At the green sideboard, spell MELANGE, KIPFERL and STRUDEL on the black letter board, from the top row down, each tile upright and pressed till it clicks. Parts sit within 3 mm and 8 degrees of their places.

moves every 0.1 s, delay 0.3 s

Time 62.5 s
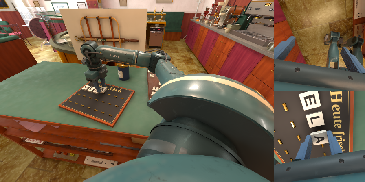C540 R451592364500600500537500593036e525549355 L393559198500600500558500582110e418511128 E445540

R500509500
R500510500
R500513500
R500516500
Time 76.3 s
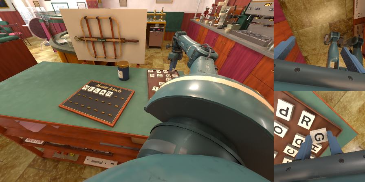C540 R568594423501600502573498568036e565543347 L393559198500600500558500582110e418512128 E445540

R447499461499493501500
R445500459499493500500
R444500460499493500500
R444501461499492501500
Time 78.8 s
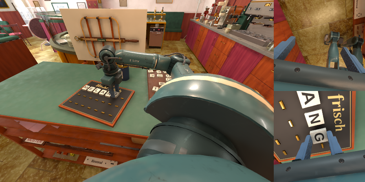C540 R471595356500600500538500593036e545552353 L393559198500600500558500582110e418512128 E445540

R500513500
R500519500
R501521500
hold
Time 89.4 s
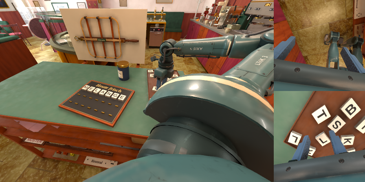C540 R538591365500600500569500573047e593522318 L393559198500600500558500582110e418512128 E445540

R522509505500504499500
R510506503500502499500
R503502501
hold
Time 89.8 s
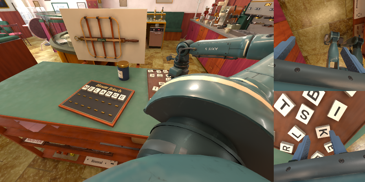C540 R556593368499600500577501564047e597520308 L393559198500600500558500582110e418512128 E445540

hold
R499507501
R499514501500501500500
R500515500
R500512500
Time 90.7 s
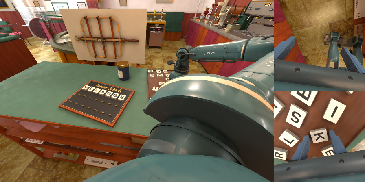C540 R557600369500600500578500563047e597521310 L393559198500600500558500582110e418511128 E445540

hold
R500499500
R500492500
R499485500
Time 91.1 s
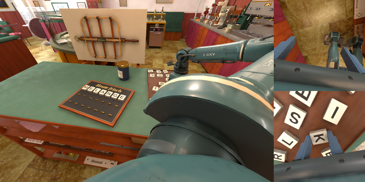C540 R557601369500600500578500563037e596521310 L393559198500600500558500582110e418511128 E445540

R492483500501499500500
R484485499500498500500
R470488498500497500500e495505513
R457491497500496500500e492509521
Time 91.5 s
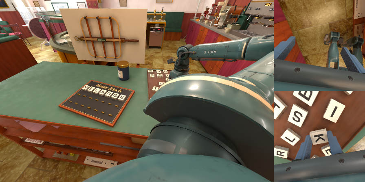C540 R557597369500600500578500563037e597520309 L393559198500600500558500582110e418511128 E445540

R447493496500494500500
R441496496500493500500
R438498496500493500500
R437500496500493500500
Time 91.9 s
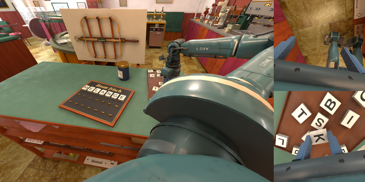C540 R542592368500600500574500567037e595522314 L393559198500600500558500582110e418512128 E445540

R438500496500494500500
R439500496500494500500
R438500496500493501500
R438500496500493501500
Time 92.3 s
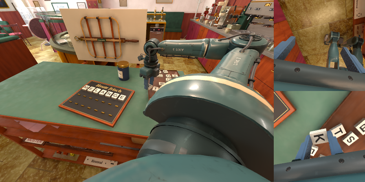C540 R515591367501600500567499574037e584529331 L393559198500600500558500582110e418512128 E445540

R437500496500493500500e442532526
R437501495500493500500e439525520
R437500495500493500500
R438500496501493500500
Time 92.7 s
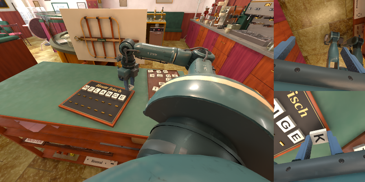C540 R487591365500600500559500580037e563545347 L393559198500600500558500582110e418512128 E445540

R438500496501493501500
R437501495500493501500e440499499
R437501495500494501500e441492495
R438500496501494501500
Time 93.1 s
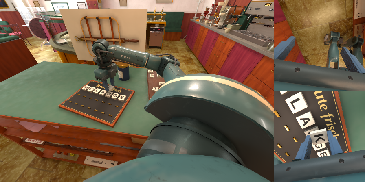C540 R460591363501600500551500586037e535554354 L393559198500600500558500582110e418512128 E445540

R442502497501493501500
R448504497500494501500
R461507498500496501500
R475507499501497501500
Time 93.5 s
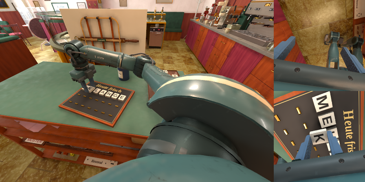C540 R433591362501600500542500591037e509553352 L393559198500600500558500582110e418512128 E445540

R489505500
R497502500
R500501501
hold
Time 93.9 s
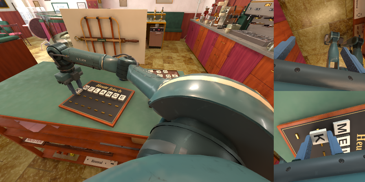C540 R418594361500600500537500593037e491551345 L393559198500600500558500582110e418512128 E445540

R500501500
R501505500
R501510500
R501511500
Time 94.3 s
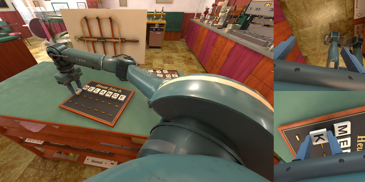C540 R418594361500600500537500593037e491551345 L393559198500600500558500582110e418512128 E445540

R500509500
R500510500
R500513500
R500515501500500500500
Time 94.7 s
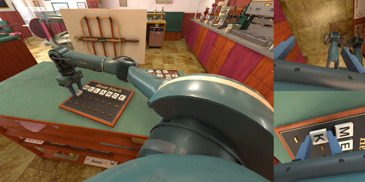C540 R418597361500600500537500593037e491553345 L393559198500600500558500582110e418512128 E445540

R500519501
R500520501
hold
hold
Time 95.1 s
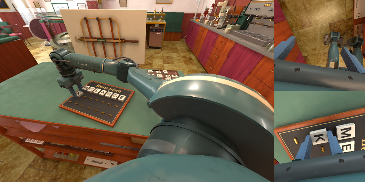C539 R418599361499600500537500593037e491554346 L393559198500600500558500582110e418512129 E445540

R501523501
R501525501
R500525501
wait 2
R500513501
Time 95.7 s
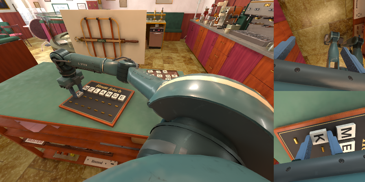C539 R418599361499600500537500593037e490554346 L393559198500600500558500582110e418512129 E445540

R500503501500500499510
R500501501
hold
hold
R500498500
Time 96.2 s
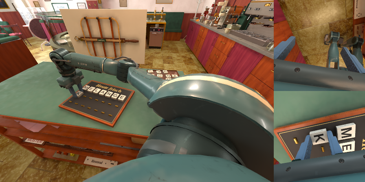C539 R418599360500600500537500593039e491553345 L393559198500600500558500582110e418512128 E445540

R500491500
R501484501500501500500
R508485502500504500500
R517490503500509500500
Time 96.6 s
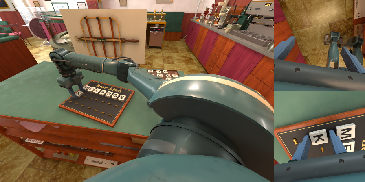C540 R418599361500600500537500593047e491553345 L393559198500600500558500582110e418512128 E445540

R530493505500517500500
R543495507500524500500
R554497510499530500500
R560498511499534500500
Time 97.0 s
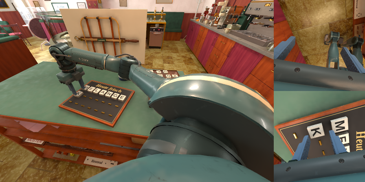C540 R422593361500600500543500590047e495551347 L393559198500600500558500582110e418512128 E445540

R562499511500535499500
R563500511500535499500
R563500511499535500500
R563500511499535500500
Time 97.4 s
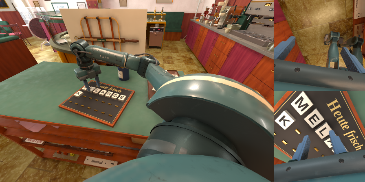C540 R444591365499600500577500564047e516554354 L393559198500600500558500582110e418512128 E445540

R562500511499535499500
R562500511499536499500
R562500511500536500500
R562500511500535500500
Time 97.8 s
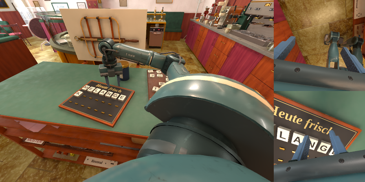C540 R471591370499600500599501516047e543552354 L393559198500600500558500582110e418512128 E445540

R562500512499535499500
R562500512499535499500
R562500511500535500500
R562500511500535500500e531476468
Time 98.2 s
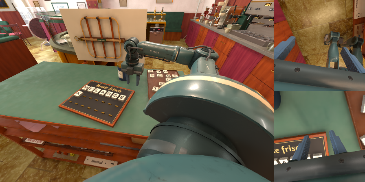C540 R499591374499600500593501463047e568542345 L393559198500600500558500582110e418512128 E445540

R562500512500535499500e525481470
R561501512500534499500e520484473
R559503511500532500500e516487476
R552505509500529500500
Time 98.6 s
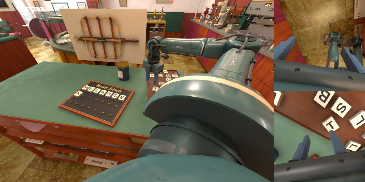C539 R526591379500600500561500421047e584529331 L393559198500600500558500582110e418512128 E445540

R538507507500522499500
R524508505500513499500
R512505502500506500500
R503502500500502500500
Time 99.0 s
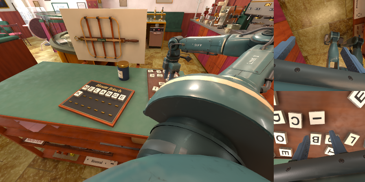C540 R551592384499600500516500401047e591523321 L393559198500600500558500582110e418512128 E445540

R500500500
hold
R500501500
R499508500500499500500
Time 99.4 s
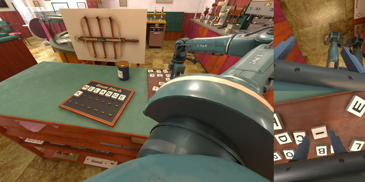C540 R558594385500600500503500400047e592522319 L393559198500600500558500582110e418512128 E445540

R498514499
R499515499
R500512500
R500508500
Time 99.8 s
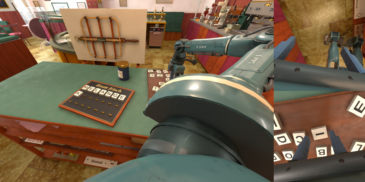C540 R558596385500600500504500400047e592523320 L393559198500600500558500582110e418511128 E445540

R500504500500500500480
hold
hold
hold
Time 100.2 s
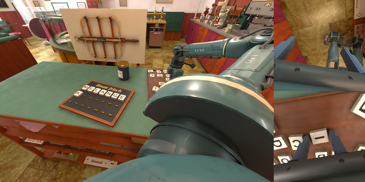C540 R558601384500600500504500400046e591523321 L393559198500600500558500582110e418511128 E445540

R500499500
R500492500
R499484500500499500500
R493483498500496500500
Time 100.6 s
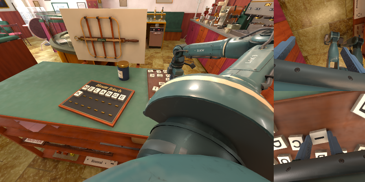C540 R558601384500600500504500400037e591523321 L393559198500600500558500582110e418511128 E445540

R484485496500491500500e500504502
R471488494500483500500
R460490492500476500500
R451493489500470500500
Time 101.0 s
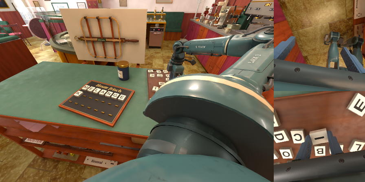C540 R556595384500600500508500400037e591522320 L393559198500600500558500582110e418512128 E445540

R445496487500466500500
R442498487500465500500
R442500488500465500500
R443501487500465501500
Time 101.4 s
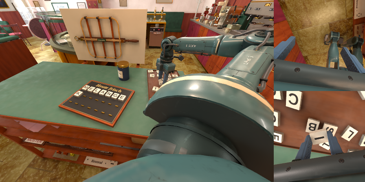C540 R537591380500600500546500411037e589525325 L393559198500600500558500582110e418512128 E445540

R443500487500466501500
R442499487500466500500
R442500487500465500500
R442501488500465501500
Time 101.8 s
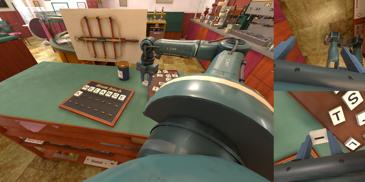C540 R512591375500600500585500447037e579533337 L393559198500600500558500582110e418512128 E445540

R442500488500465501500e449524520
R442500487500465500500e447519516
R442500487500465500500e444515512
R442500487500465500500
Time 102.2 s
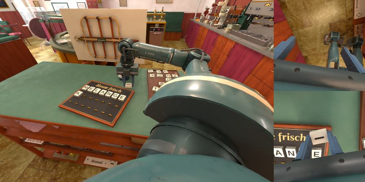C540 R486591369500600500600500497037e561547349 L393559198500600500558500582110e418512128 E445540

R442500487500465501500
R442500487500465501500
R443501487500466501500
R447503488500468501500
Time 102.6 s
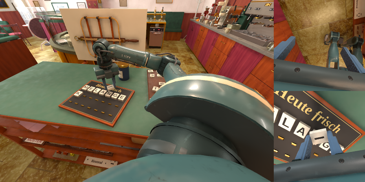C540 R460591364501600500587500549037e536553354 L393559198500600500558500582110e418512128 E445540

R452504490501471501500
R464506493501478501500
R477507495500486501500
R490505498
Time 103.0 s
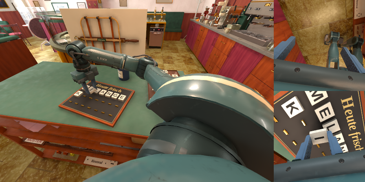C540 R436592359501600499553500585037e511555353 L393559198500600500558500582110e418511128 E445540

hold
R500500500500500500500
hold
R500501500
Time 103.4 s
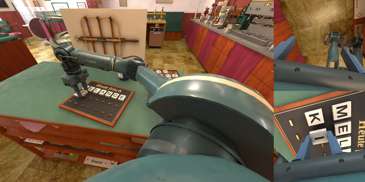C540 R428594357500600500537500593037e501554349 L393559198500600500558500582110e418511128 E445540

R500505500
R500510500
R500510500
R500509500500499500500
R500511500
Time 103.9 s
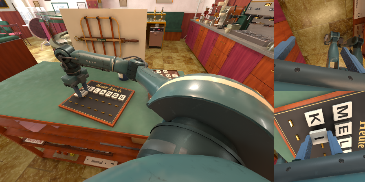C540 R428595357500600500537500593037e501555349 L393559198500600500558500582110e418512128 E445540

R500514500
R500517501
R500522501
R500523501
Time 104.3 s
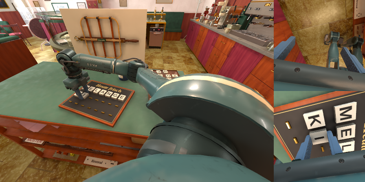C539 R427599357500600500536500593037e501557349 L393559198500600500558500582110e418512128 E445540

hold
hold
hold
R500512501
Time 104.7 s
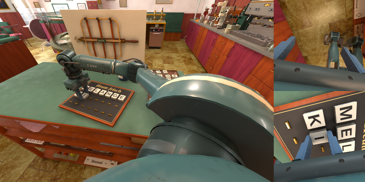C539 R427599357500600500536499593037e501557350 L393559198500600500558500582110e418512129 E445540

R500503501499501500510
R500501501
hold
hold
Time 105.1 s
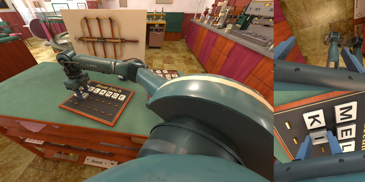C539 R428599357500600500536500593037e501557349 L393559198500600500558500582110e418512128 E445540

R500498500
R500491500
R501484500
R507485501500504500500
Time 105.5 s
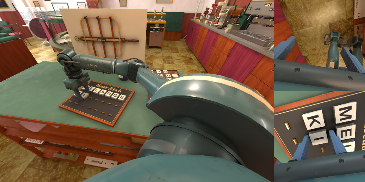C540 R428599357500600500537500593047e501557349 L393559198500600500558500582110e418511128 E445540

R516489502500509500500
R530492505500516500500
R542494508500523500500e541495512
R552496511500529500500e552491512
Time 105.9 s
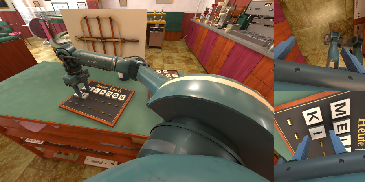C540 R430594357500600500541500591047e502555350 L393559198500600500558500582110e418511128 E445540

R558497514500533500500
R560499517499535499500
R559500519499535499500
R558500521500534499500
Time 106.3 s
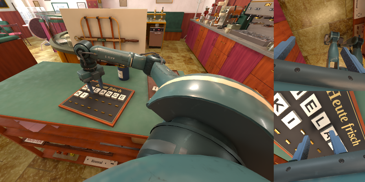C540 R449591361499600500571500570047e520552354 L393559198500600500558500582110e418511128 E445540

R557500524500534500500
R555500527500534500500
R554500530500534499500
R553500532499534499500
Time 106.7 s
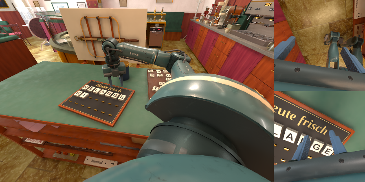C540 R475590369500600500597500525047e545550354 L393559198500600500558500582110e418511128 E445540

R552500534500534500500
R550500536500534500500
R548500538500534500500
R546500541500534499500
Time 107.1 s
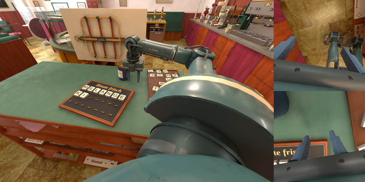C540 R496590381500600500598500479047e563544348 L393559198500600500558500582110e418511128 E445540

R545500543500534499500
R543501545501534499500
R540501546501533500500
R535503545501531500500
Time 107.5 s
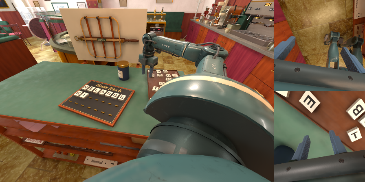C540 R520590399500600499570500428047e570540344 L393559198500600500558500582110e418511128 E445540

R531504541501528499500e469508516
R522507531500521499500e468505513
R513509521500513499500
R505507511501506499500
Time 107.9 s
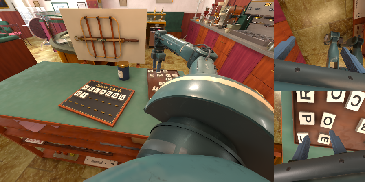C540 R538591418499600500527500404047e564543347 L393559198500600500558500582110e418512128 E445540

hold
hold
R499500501500500500500
R500500501
